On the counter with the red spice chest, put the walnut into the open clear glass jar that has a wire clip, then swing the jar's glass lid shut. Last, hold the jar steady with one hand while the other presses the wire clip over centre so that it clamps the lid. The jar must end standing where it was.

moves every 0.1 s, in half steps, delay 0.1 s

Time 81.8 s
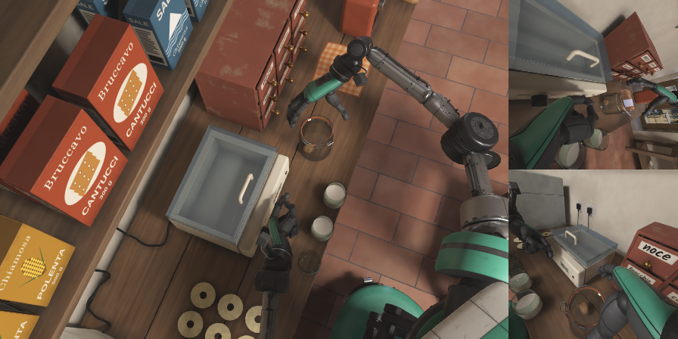C568 R515784392502588453400498492096t514475616i521619616m504619618r488620614l473613596e598757364 L504790333575521562562446443000t533422595i529390621m505459564r490463559l478463555e482764204

R525410478
R517442485
R506480495499500498500
hold
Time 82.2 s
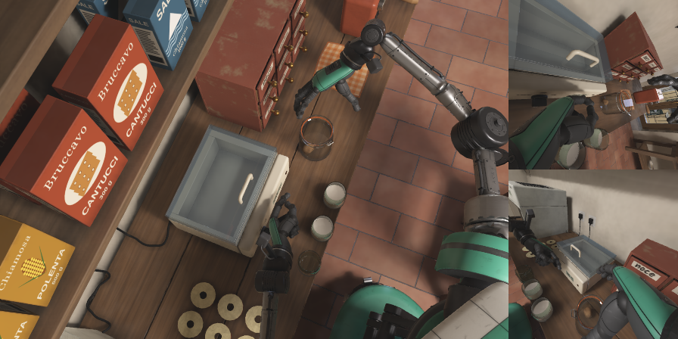C568 R520767389502588453400498492096t515476616i521619616m504619618r488620614l473613596e602751364 L504790333575521562562446443000t533422595i529390621m505459564r490463559l478463555e482764204

hold
hold
hold
hold
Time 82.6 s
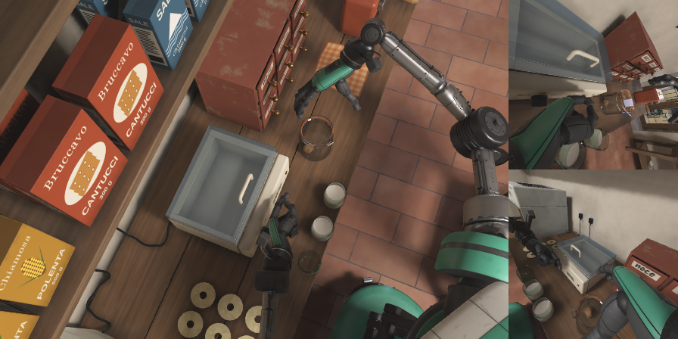C568 R519767389503588453400499492096t515476616i521619616m504619618r488620614l473613596e601752364 L504790333575521562562445443000t533422595i529390621m505459564r490463559l478463555e481764204

hold
hold
hold
hold
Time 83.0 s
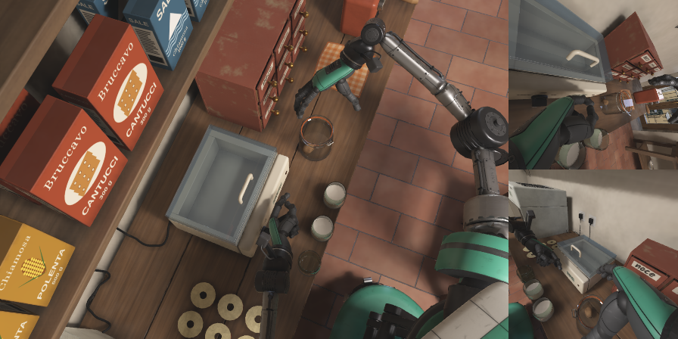C568 R520767389503588453400499492096t515476616i521619616m504619618r488620614l473613596e601752364 L504790333575521562562446443000t533422595i529390621m505459564r490463559l478463555e481764204

hold
hold
hold
hold
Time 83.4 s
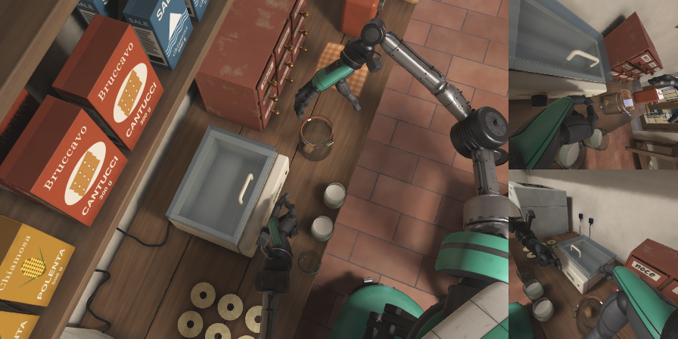C568 R520767389503588453400499492096t515476616i521619616m504619618r488620614l473613596e601752364 L504790333575521562562446443000t533422595i529390621m505459564r490463559l478463555e481764204

done
